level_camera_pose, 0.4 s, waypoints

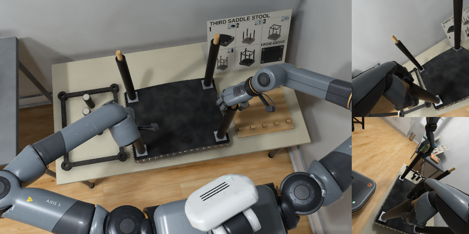R 204 1087 431, 12 99 -1, -99 12 -2, 39, tips 17 20 124, 26 75 125, 6 76 125, -15 70 121. L -156 1087 363, 5 99 -10, 32 -11 -94, 39, tips 16 -19 124, 26 -73 125, 6 -76 125, -15 -69 121. Base. Camera 1550, 0 94 34, 100 0 0
R551772358512599499401512498039t500500500i500500500m500500500r500500500 L461772341505599490532489406039t500500500i500500500m500500500r500500500 B500500500

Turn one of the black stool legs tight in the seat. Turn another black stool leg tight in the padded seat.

R551772358507599508443510418047t500495500i501503500m500502500r499508500 L460772341511599498595489471046t500504500i501495500m500498500r499491500
